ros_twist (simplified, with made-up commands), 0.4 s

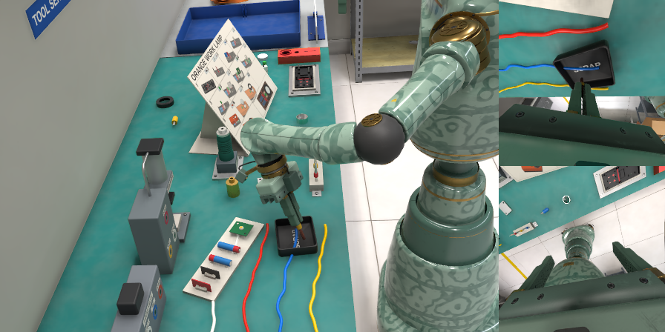R 328 -116 363, 0 0 -100, 0 -100 0, 110. L 377 450 66, -36 21 -91, -32 -94 -9, 4. Base. Camera 157 1402 930, 25 -77 -58, -97 -24 -10

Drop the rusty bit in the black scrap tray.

right_twist: {linear: {x: 0.000, y: 0.000, z: 0.000}, angular: {x: 0.00, y: 0.00, z: 0.00}}
right_gripper: {position: 0.110}
left_twist: {linear: {x: -0.001, y: -0.001, z: 0.000}, angular: {x: 0.00, y: 0.00, z: 0.00}}
left_gripper: {position: 0.030}
cmd_vel: {linear: {x: 0.000, y: 0.000}, angular: {z: 0.000}}
